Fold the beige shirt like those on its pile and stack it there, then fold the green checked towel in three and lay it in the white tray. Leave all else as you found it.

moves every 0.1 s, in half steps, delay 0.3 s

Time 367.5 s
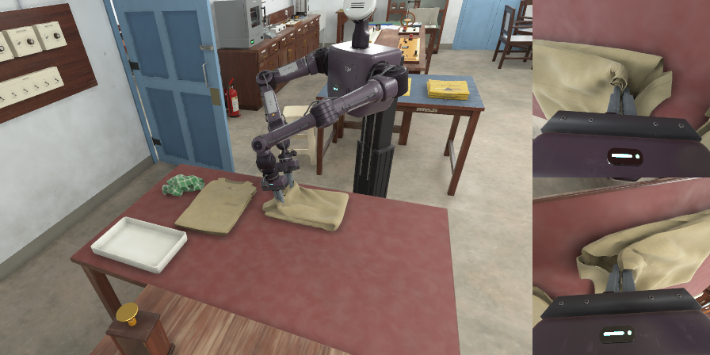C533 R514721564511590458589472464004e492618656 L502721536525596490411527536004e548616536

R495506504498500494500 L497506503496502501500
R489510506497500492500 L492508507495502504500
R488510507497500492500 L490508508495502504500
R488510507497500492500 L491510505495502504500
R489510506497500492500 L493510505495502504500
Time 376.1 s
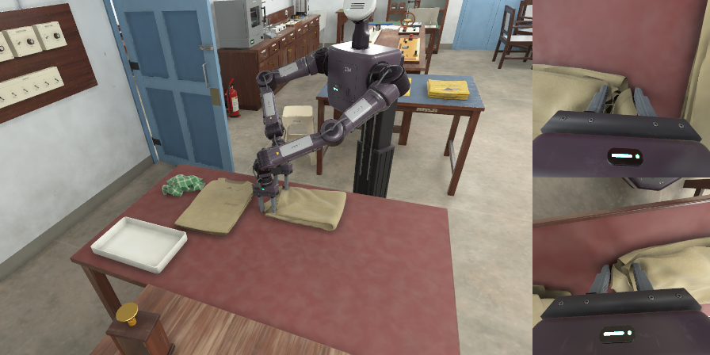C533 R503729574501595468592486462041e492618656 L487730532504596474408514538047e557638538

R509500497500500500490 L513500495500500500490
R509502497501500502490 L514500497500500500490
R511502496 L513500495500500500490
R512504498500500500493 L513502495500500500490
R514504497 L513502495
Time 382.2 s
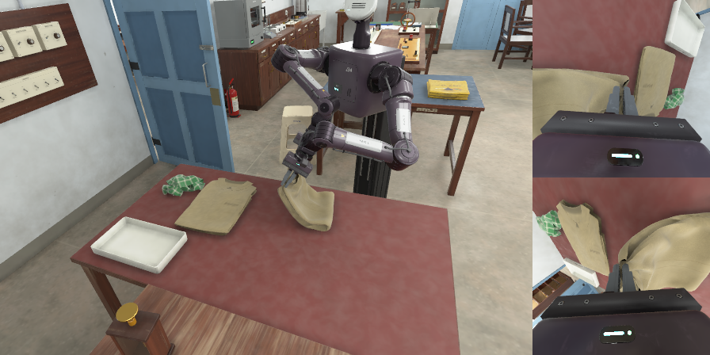C533 R517679556444581485582553477004e516577605 L505679513445583492418448523006e612644500

R478456491502486512500 L500456489502486510500
R474456493502484512500 L499456492500484513500
R472456493500482513500 L498456490500482513500
R474456493500482513500 L500456489502482512500e499486492
R476456492500484511500 L500456489502484512500e503476484
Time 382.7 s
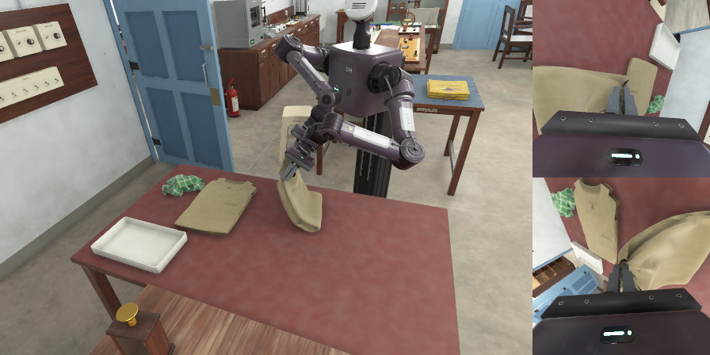C533 R511668552437575480578562489004e517569607 L505667508437576486423438512006e615642498

R476458492500484511500 L500456489500484511500e496476484
R474460493502482512500 L499458492500482511500e493478486
R466470495500482511500 L494470496499482509500e486482490
R461484497498482507500 L490484502498482507500e475494501
R458490496498480505500e464500547 L487490505500480506500e465502504
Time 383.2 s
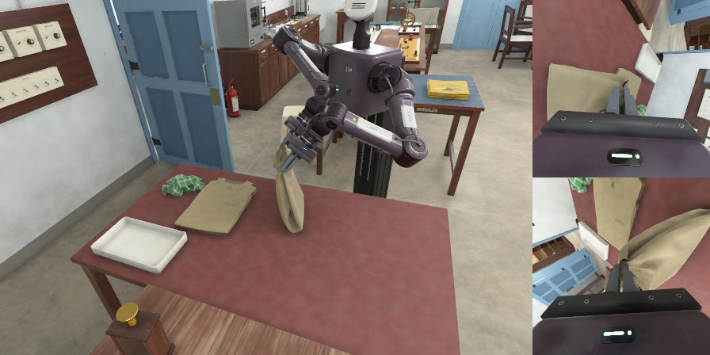C533 R504656549433568469571570502004e516561614 L504656504432569476429430498006e615637494

R458492496498480505500 L487490505500480504500e462496501
R459492498498480505500 L487488505498480505500e463488499
R460490496498480505500 L489490504498480505500e461486499
R462490495500480504500 L491490503498480505500e456478497
R463490497500480504500 L490490508500482504500e451446484
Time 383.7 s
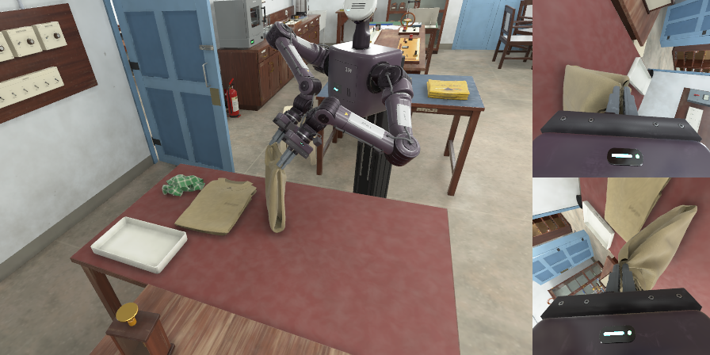C533 R491653547437563455565575514004e508559626 L500653504435565461435426485006e606635494

R463490499498482505500 L488490509500484504500e454406472
R465490498498484505500e478510544 L491490505500484504500e454386474
R467490497498484505500e471522549 L492492503500482504500e450378486
R466492500500482504500e471528553 L491492505500482504500e444374504
R470492500500484504500e477524542 L494490502499484503500e452398514
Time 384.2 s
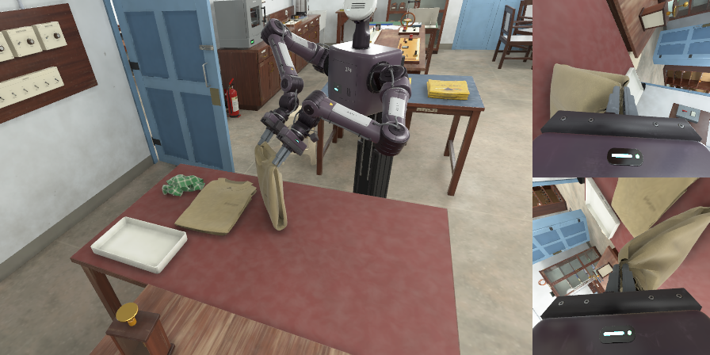C533 R481651545442561445559577523004e503559639 L497651505439562451441423477006e594616489

L500492500e476448511
L504496500500498500500
hold
hold
hold
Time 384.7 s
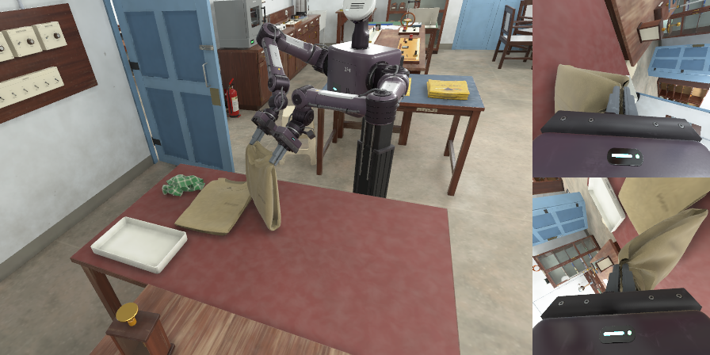C533 R475650544447559439554579529004e499563647 L495650505443560444445421471006e585595491

L500498504
R498498505 L498498507
R498498505
L501496504
hold
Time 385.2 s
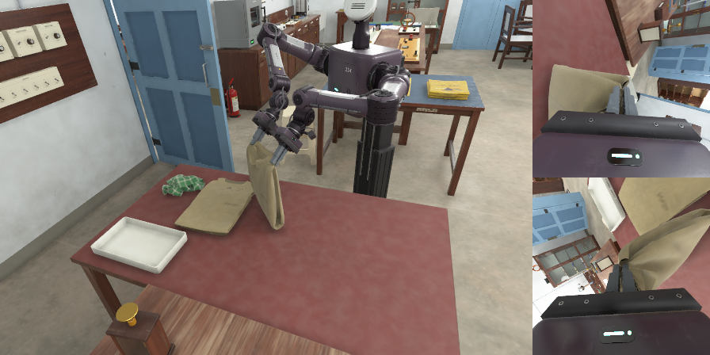C533 R475650544447559439554579529004e499563647 L495650505443560444445421471006e585595491

hold
hold
R501494504e497496499 L501494504e498498501
R501482504e497484499 L501482504e498486501
R501466504e499470498 L503466503e498470501
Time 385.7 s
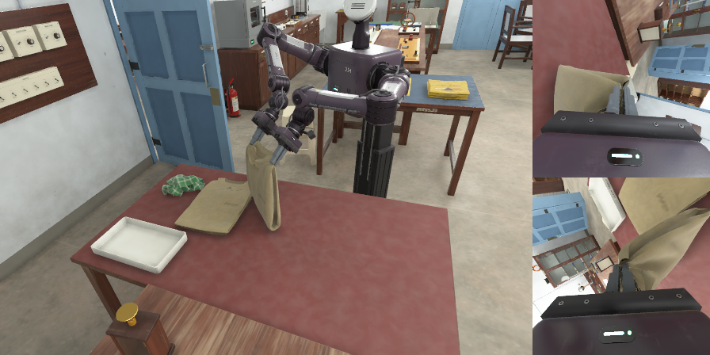C533 R475650544447559439554579529004e499563648 L495650505443560444445421471006e585595491

R503454503e500462500 L503454503e498460501
R503444503e501458504 L503444503e498456501
R503452501e500462500 L503452503e498462501
R501462502e499466496 L503462503e498466501
R501464502e497466499 L501462502e498464501
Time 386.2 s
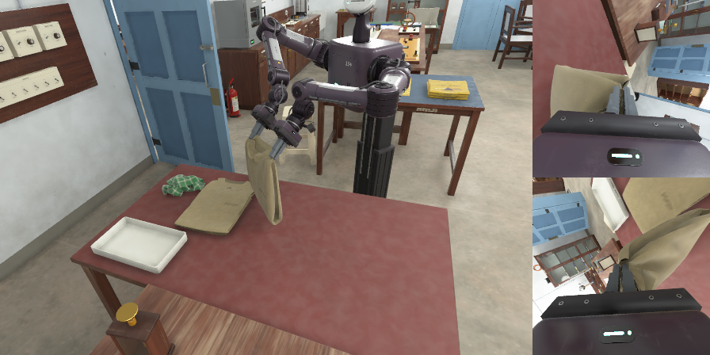C533 R475640544447559439554579529004e499554648 L495640505443560444445421471006e585586491

R501460502e497464499 L501458502e498462501
R501458504e499462498 L501458504e498462501
R503458503e499462498 L504458505e498462501
R503468503e498466494 L503466503e498466501
R503482503e495478493 L503480503e498476501
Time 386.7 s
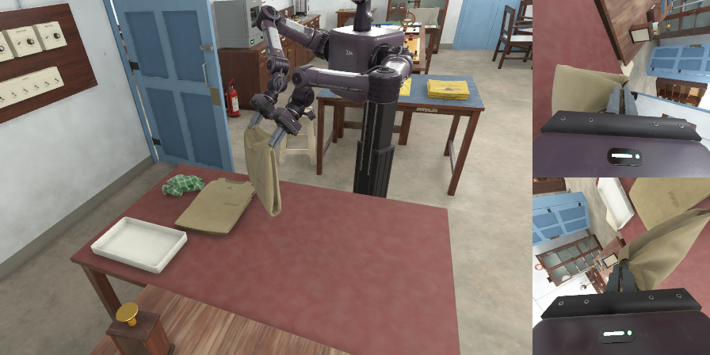C533 R475628544447559439554579529004e499543648 L495628505443560444445421471006e585576491

Re497494497
hold
hold
hold
hold
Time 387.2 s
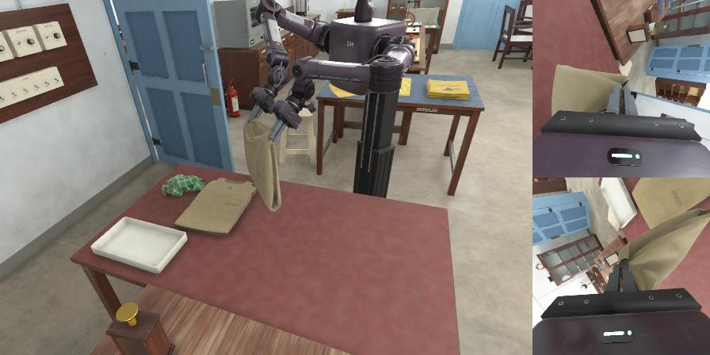C533 R475625544447559439554579529004e499538647 L495625505443560444445422471006e585571491

hold
hold
hold
hold
hold
hold
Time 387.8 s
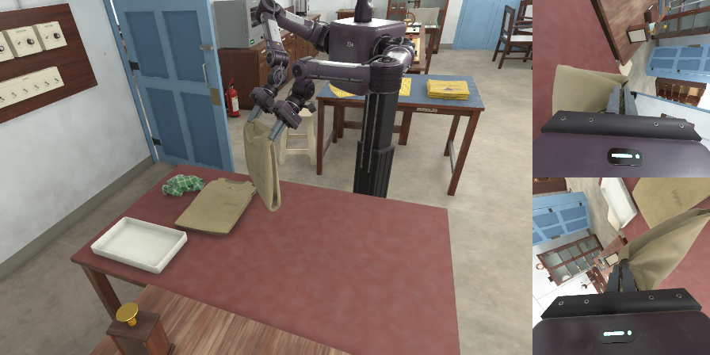C533 R475625544447559439554579529004e499538648 L495625505443560444445421471006e585570491

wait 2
B501497503
B503490507
B506483512
B508477517
B510471521
B512465525
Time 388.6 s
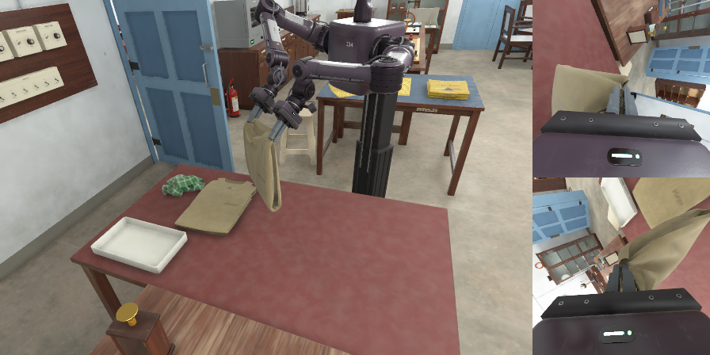C533 R474625544448559438553579530004e495538648 L496625505444560443446421470006e584570493

B514459529
B516454534
B517450537
B519447540
B521443542
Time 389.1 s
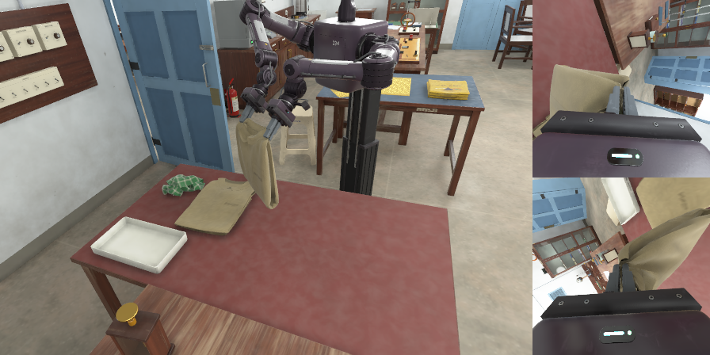C533 R466625545455559433550579535004e476538651 L491625509450560438449421465006e581570506

B522440544
B522439545
B523438546
B523437547
B523436547
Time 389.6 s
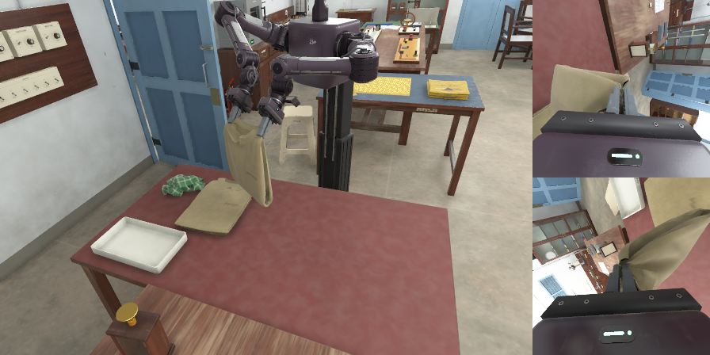C533 R453625545466559426544579543004e446538651 L484625513461560430456421457006e573570525

B522437546
B522439545
B522441544
B521444542
B519448539
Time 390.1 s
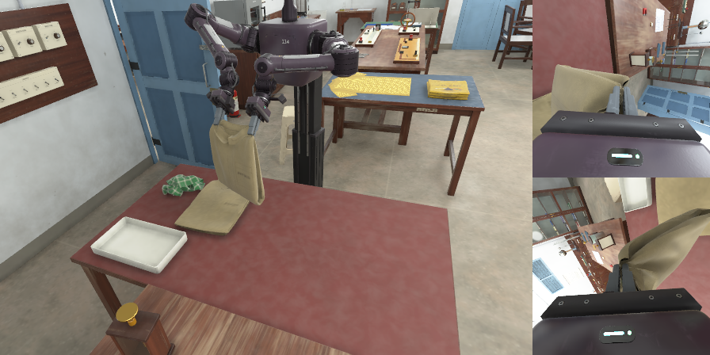C533 R439625542480559422535579550004e414538645 L475625517474560424464421450006e562570544

R504498500500500500500 B517452536
B515456532
B513461528
B511467524
B509473520
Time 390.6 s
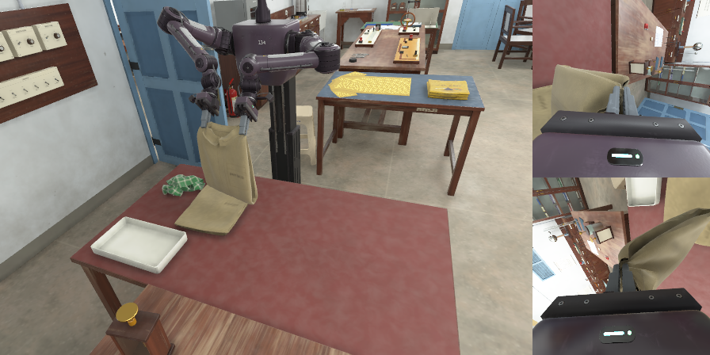C533 R429625538492559420528579555004e388538636 L468625518486560421472421445006e550570558

B507479516
R504498500 B505485511
B503492506
hold
hold
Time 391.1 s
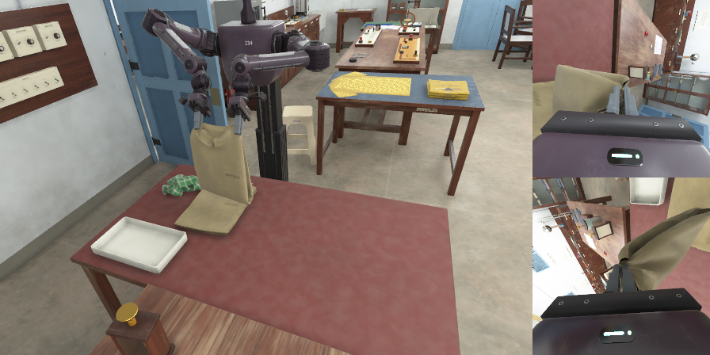C533 R424625535498559419524579557004e377538630 L464625518491560421476421443006e543570564

hold
hold
hold
hold
R487502499e485518501 L487502499e486492497
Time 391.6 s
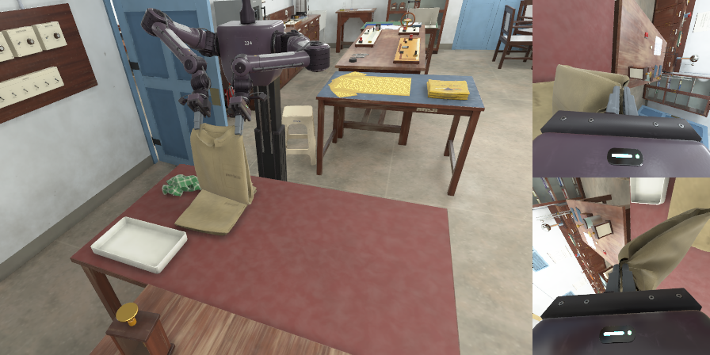C533 R424625535498559419523579557004e376538630 L466625518491560421476421443006e543570564

R476504492e472534504 L476504492e475482494
R465506487498500501500e467540508 L467506487498500501500e466478495
R461508487e469538509 L463508486e462480495
R458510484498500501500e476532509 L458508484498500501500e460492496
R457510482496500501500e477532508 L454508481496502501500e460502496
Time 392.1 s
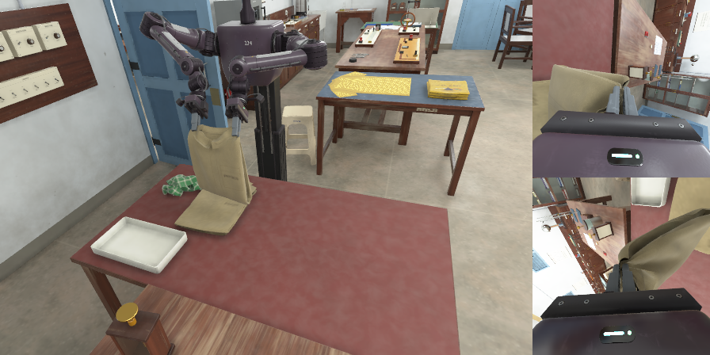C533 R420626533498559419523579557004e371544631 L461626515491560420476421443006e538567563

R453510481e476536509 L454510481
R450510480498502501500e479532508 L452510479499500503500
R449510478e481536507 L449512478497500503500e454518498
R451512478496500501500e483536506 L451512478e457526499
R452512479 L454510479
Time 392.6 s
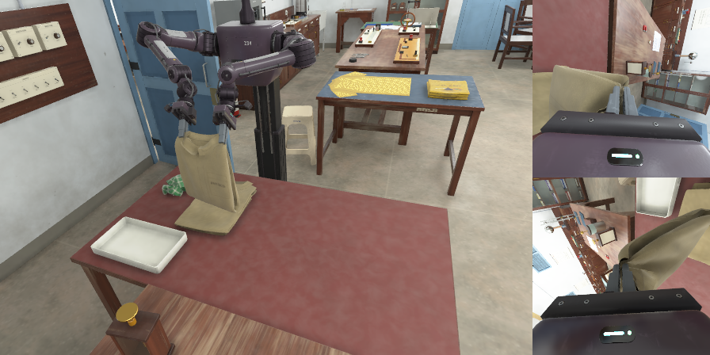C533 R407630526497557418523580555004e364552634 L448630509491558419477420445006e526567562

R454508481 L456510480498502501500
R460508483498502501500 L460510483496502501500
R465508485e497524497 L465508485
R470506488499500503500e495530498 L472506487499500503500
R475504490 L478506491
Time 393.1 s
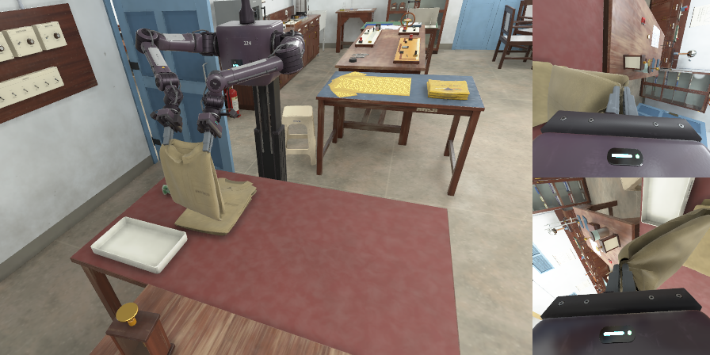C533 R393633520496556417523581554004e361558636 L434633502490557418477419447006e515571563

R488500496498500501500 L488502496
R498498501
hold
hold
hold
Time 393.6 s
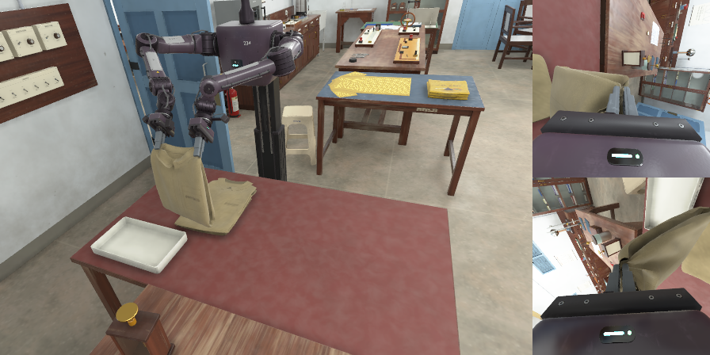C533 R388635517496555417523582553004e359562637 L428635499489556418477418447006e510572563

hold
R503498501 L505498502
R504498500 L507498502
hold
hold
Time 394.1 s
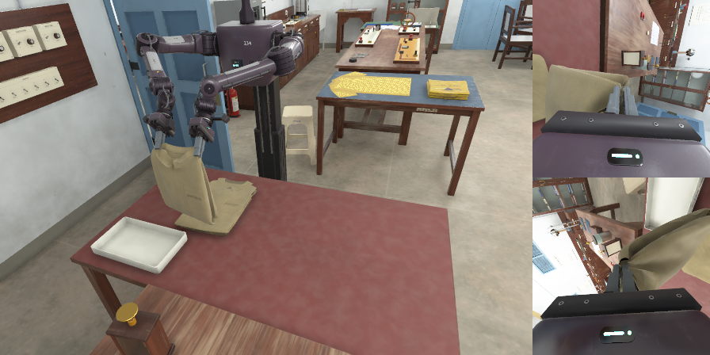C533 R388635517496555417523582553004e359562637 L429635499489556418477418447006e510572563

hold
hold
hold
hold
hold
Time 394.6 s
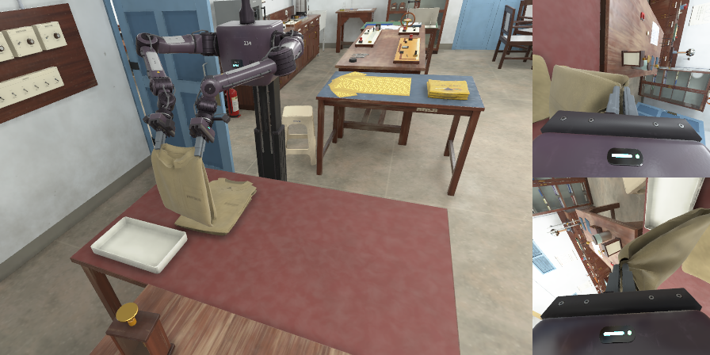C533 R388635517496555417523582553004e360562637 L429635499489556418477418447006e511572563

hold
hold
hold
R508510493500498500500 L509510497500498500500
R513522483500494500500 L517524489500494500500
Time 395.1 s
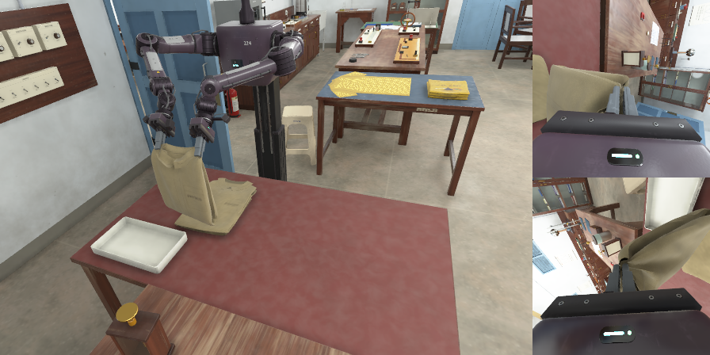C533 R388635517496555417523582553004e360562637 L429635499489556418477418447006e511572563

R517528477500492500500 L520530486498492501500
R516530475500494500500 L520530486498494501500
R515528477498494501500 L519526487501494502500
R515524484499494503500 L518526491501494502500
R511522500 L515524505
